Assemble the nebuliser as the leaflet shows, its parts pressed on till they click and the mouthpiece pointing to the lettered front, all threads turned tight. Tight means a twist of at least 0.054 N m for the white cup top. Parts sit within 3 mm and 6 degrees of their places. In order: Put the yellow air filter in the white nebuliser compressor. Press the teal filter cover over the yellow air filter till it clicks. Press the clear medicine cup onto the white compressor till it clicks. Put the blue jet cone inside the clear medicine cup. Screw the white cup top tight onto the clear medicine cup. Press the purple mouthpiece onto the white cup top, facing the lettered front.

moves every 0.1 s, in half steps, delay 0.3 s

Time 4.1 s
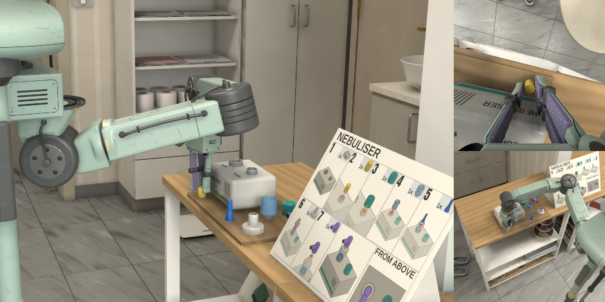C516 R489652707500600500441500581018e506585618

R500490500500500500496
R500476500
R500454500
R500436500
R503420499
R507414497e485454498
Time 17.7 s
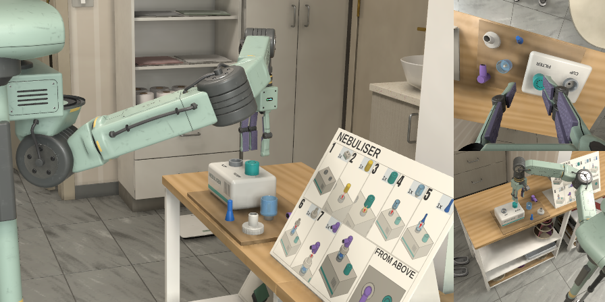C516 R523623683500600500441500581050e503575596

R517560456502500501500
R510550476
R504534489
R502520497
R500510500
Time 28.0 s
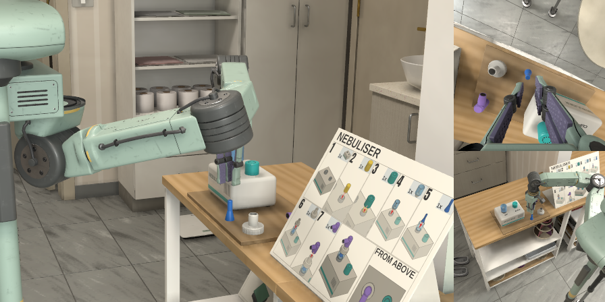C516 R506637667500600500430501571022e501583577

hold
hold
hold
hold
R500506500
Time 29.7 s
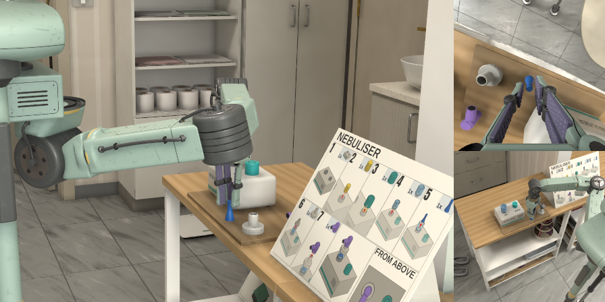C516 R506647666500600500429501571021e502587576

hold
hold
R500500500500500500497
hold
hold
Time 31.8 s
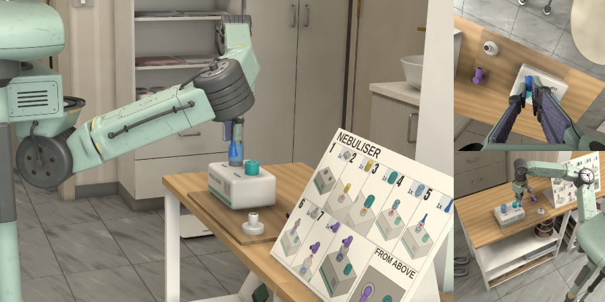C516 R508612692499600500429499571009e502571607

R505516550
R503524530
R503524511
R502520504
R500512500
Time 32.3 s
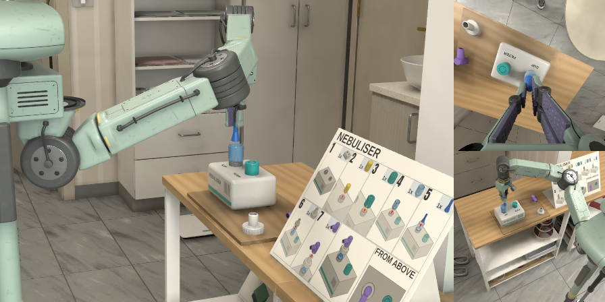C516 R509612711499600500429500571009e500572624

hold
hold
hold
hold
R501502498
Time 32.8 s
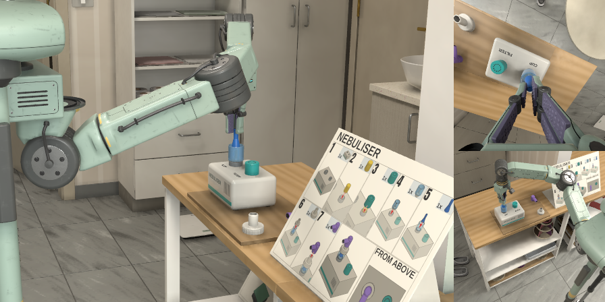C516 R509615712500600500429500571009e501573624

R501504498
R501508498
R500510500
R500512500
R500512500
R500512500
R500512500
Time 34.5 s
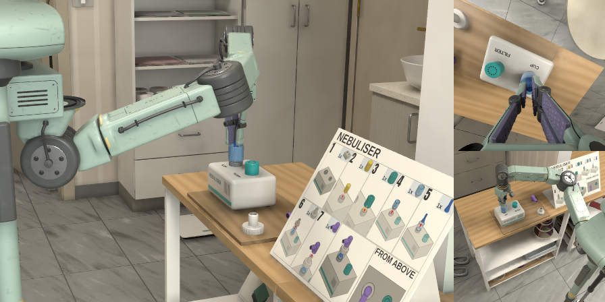C516 R510623712500600500429500571009e502576623

hold
hold
hold
hold
R500494500500500500513
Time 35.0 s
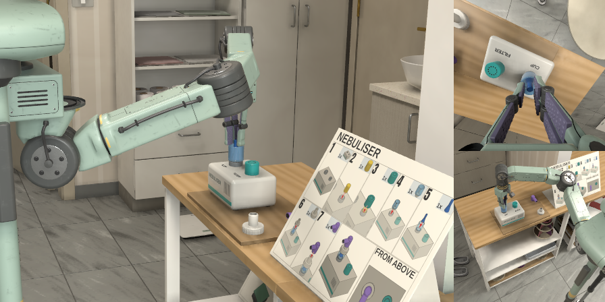C516 R510623712500600500429500571019e502576623

R500486500
R501474498
R502466492
R504468474
R507480453500498500500
R511500432500496500500
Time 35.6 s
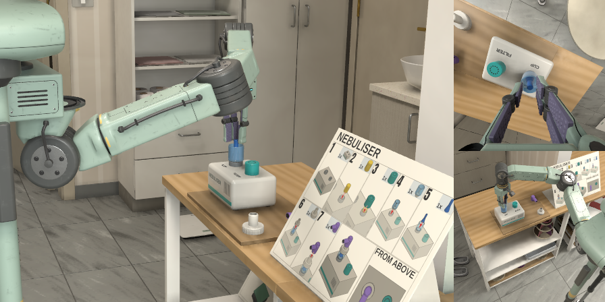C516 R510619712500600500429500571032e501574623

R514516415499496502500
R515530406499496502500
R515538402499496502500
R514542403499496502500
R516546404500494500500
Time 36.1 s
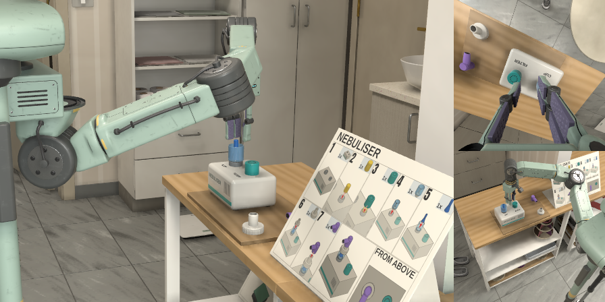C516 R512618695500600500427500569032e503574604

R515548406500494500500e488524408
R515550406497496501500
R514550411497496501500
R512550418499496502500
R511544432499496502500
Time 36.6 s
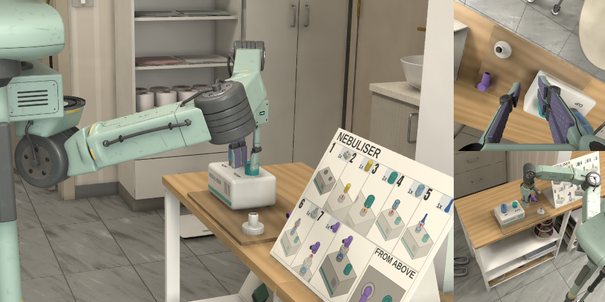C516 R516628672500600500425500566032e502580583

R507536446
R506528464
R504518479
R502510489
R501506494
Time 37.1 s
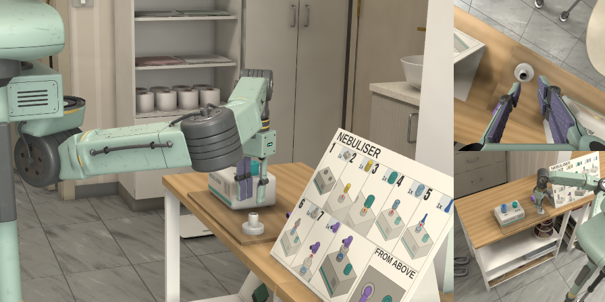C516 R519641651500600500422500563032e496588563

R501502498
hold
hold
hold
R500506500501500498500
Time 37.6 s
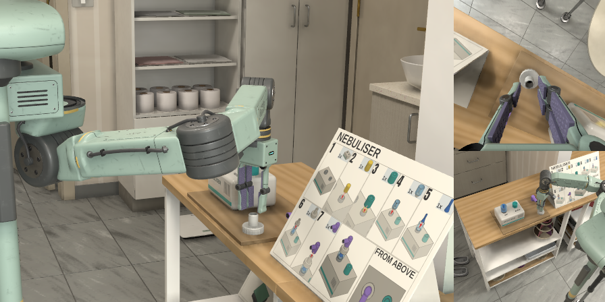C516 R519643649500600499422500563032e496589562

R498514499
R498522499
R500526500
R500522500
R500514500
R500508500
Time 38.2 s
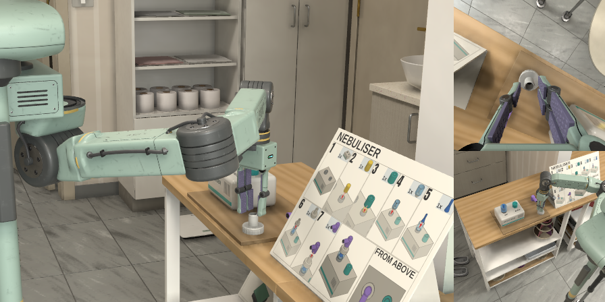C516 R519647648500600500422500563032e496591561

hold
hold
R500498500500500500483
hold
R500500500
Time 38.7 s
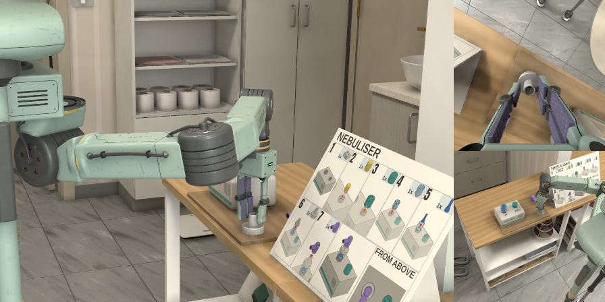C516 R519650648500600500422500563032e496592561

hold
hold
hold
R500500500500500500493
R500500500500500500504
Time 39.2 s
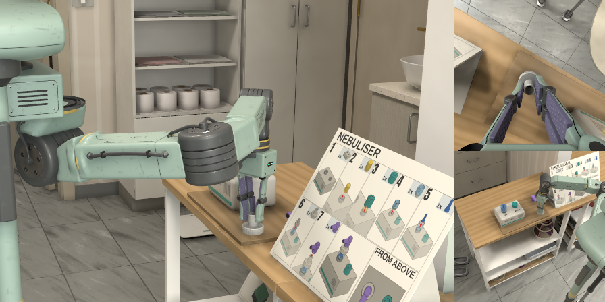C516 R519650648500600500422500563020e496592561

hold
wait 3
R500492500
R499480502500498500500
R498462511500496500500
R496446521500494500500
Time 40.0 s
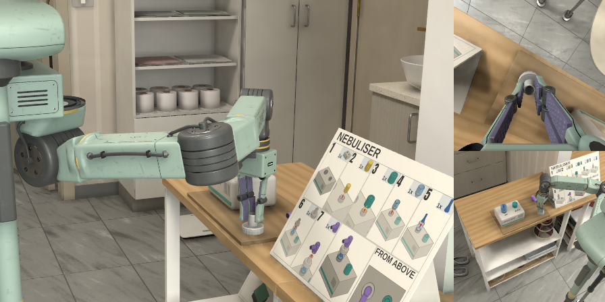C516 R519649648500600500422500563020e496592561

R494434541500490500500
R492430560500488500500
R488434574500486500500
R488438582500484500500
R486444585500484500500
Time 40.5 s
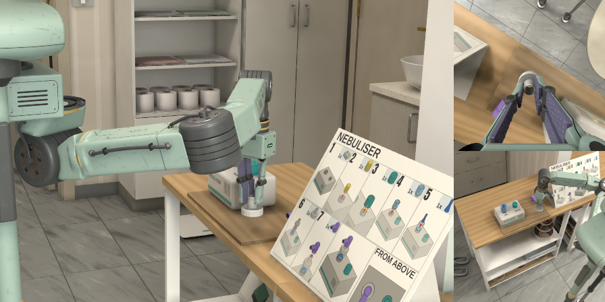C516 R518636655500600500419500558020e498585569

R486448589500484500500
R487456591501484498500
R486460592503484499500
R484462596502484501500
R485468598500484500500
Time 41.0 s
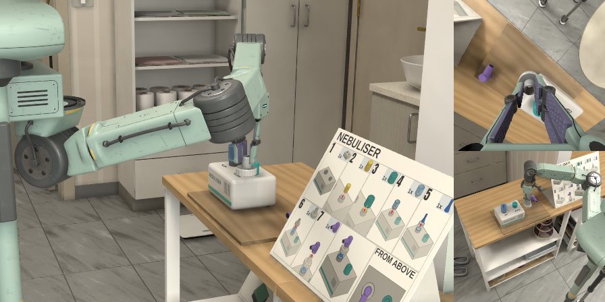C516 R515621677500600499411500546020e503577592

R486478592501486498500
R488486582501488498500
R490500567501492498500
R493512550503494499500
R497516528
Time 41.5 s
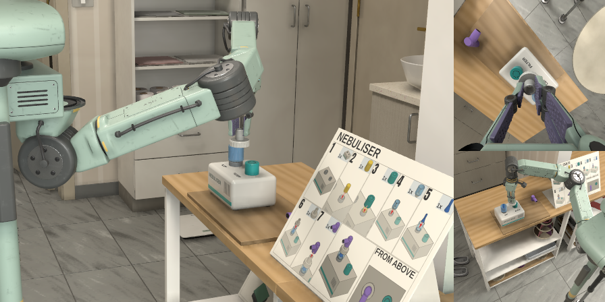C516 R511612703500600500406500533020e502574618

R498514511
R499508502500500500500
R500504500
hold
hold
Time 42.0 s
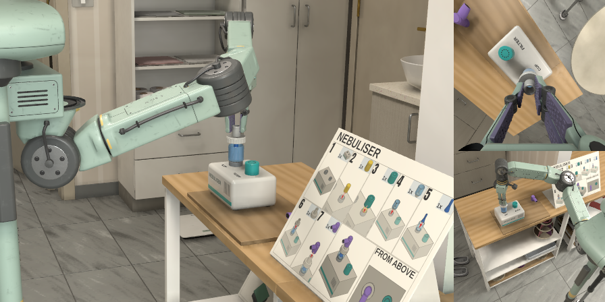C516 R509615712500600501404500529020e502575624

hold
R501506498500490500500e499498497
R501514498500482500500
R501516498500486500500
R500514500500498500500
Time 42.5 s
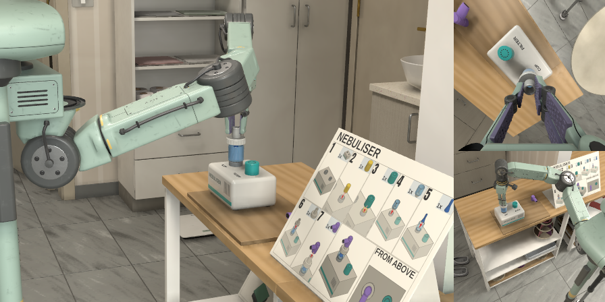C516 R509616712500600500404500527020e502575624

R500508500500510500500
R500504500500524500500
R500502500500548500500
R500502500500572500500
R500502500500592500500
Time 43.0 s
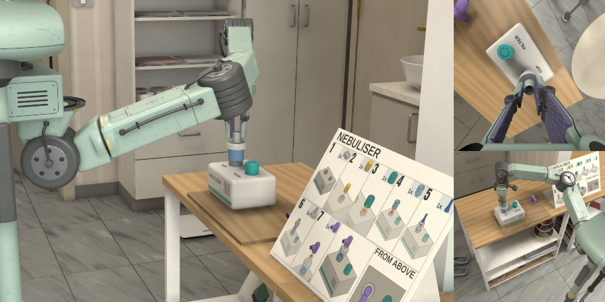C516 R510618712500600500404500529020e502576624

R500502500500606500500
R500502500500610500500
R500502500500612500500
R500502500500614500500e497492501
R500502500500612500500
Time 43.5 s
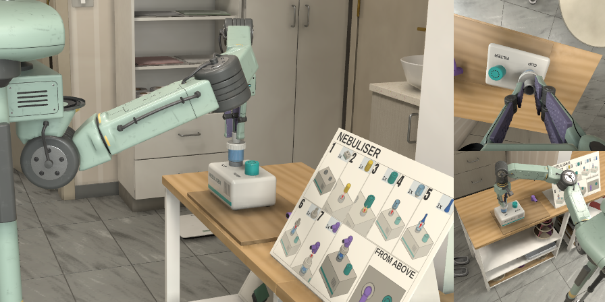C516 R509618712500600500459500591020e501572623

R502502501500610500500e498496499
R502502501500612500500e503508502
R502502501500612500500
R500502500500612500500e501502498
R500502500500612500500e503504499
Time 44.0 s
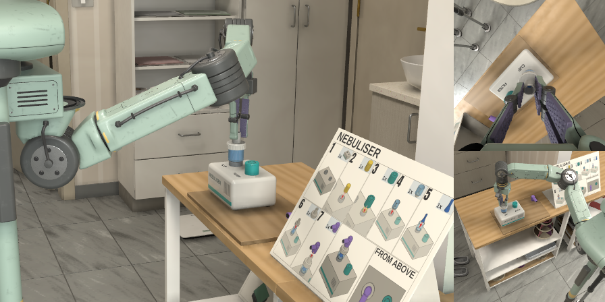C516 R509618712500600500558500581020e500571623

R502502501500614500500
R503502499500614500500e501504498
R503502499500614500500
R503502499500612500500e498496499
R501502498500612500500e504506498
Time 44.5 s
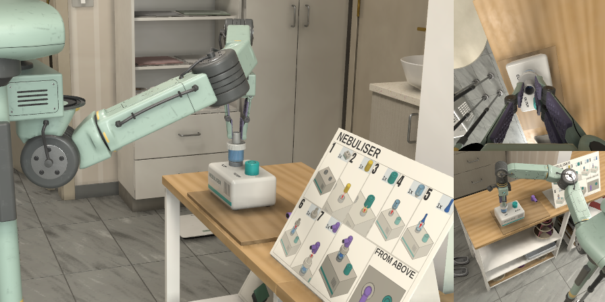C516 R509619712500600500600500491020e500570623

R501502498500612500500
R501502498500614500500e502502501
R501502498500614500500e502504501
R501502498500612500500
R501502498500612500500e502502501
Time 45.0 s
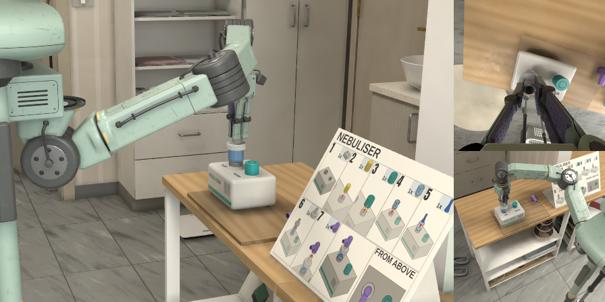C516 R509619712500600500542500409020e500570623

R501502498500610500500
R501502498500614500500e500498500
R501502498500612500500e503508502
R501502498500604500500
R501502498500590500500
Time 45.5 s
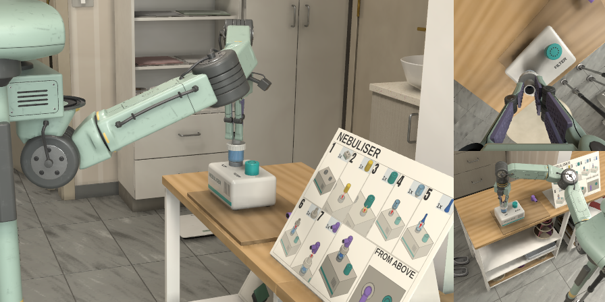C516 R510619712500600500444500417020e500570623

R500502500500566500500
R500502500500540500500
R500502500500520500500
hold
hold
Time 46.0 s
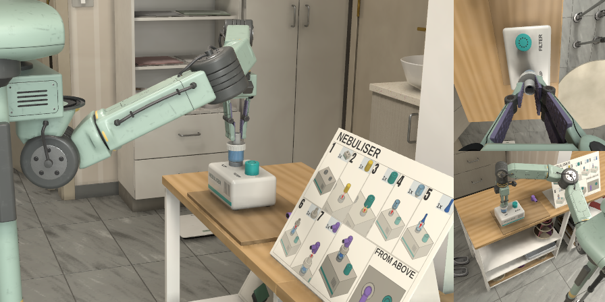C516 R510619712500600500403500474020e499568623

R500502500500500500510
R500502500500498500509
R500502500500498500500
hold
R500500500500494500500
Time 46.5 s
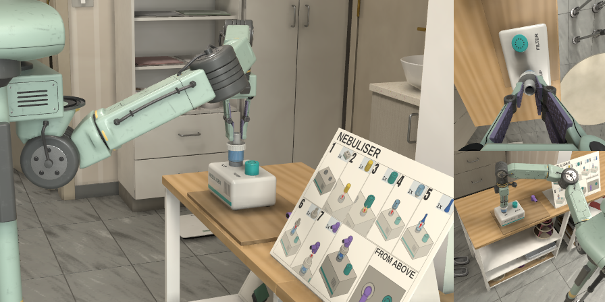C516 R510619712500600500403500477028e499568623

R500500500500468500500
R500500500500438500500
R500500500500412500500
R500498500500400500500
R500500500500392500500e511528504
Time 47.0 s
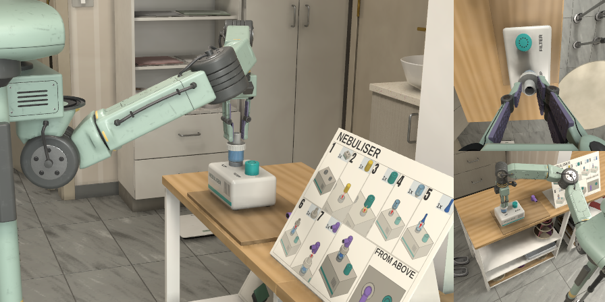C516 R510619712500600500411500455029e500570623

R500500500500392500500
R500502500500392500500
R500500500500392500500
R500500500500394500500
R500500500500392500500
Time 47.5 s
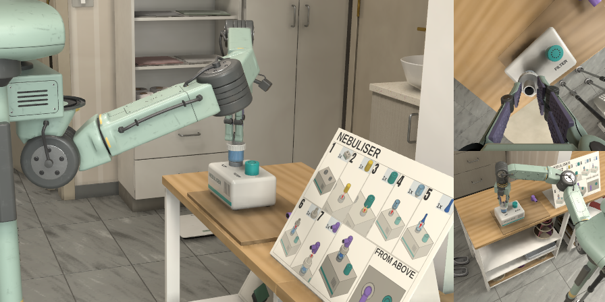C516 R510619712500600500487500401029e502576623

R500500500500392500500
R500500500500392500500
R500500500500392500500
R500500500500394500500e498496499
R500500500500394500500
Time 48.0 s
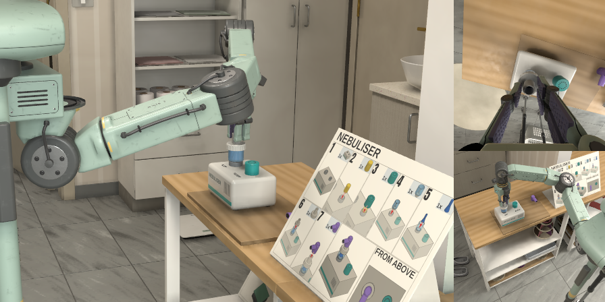C516 R510619712500600500569500428029e503579624

R500500500500390500500
R500502500500392500500e502506501
R500500500500394500500e498488496
R500498500500412500500
R500498500500430500500
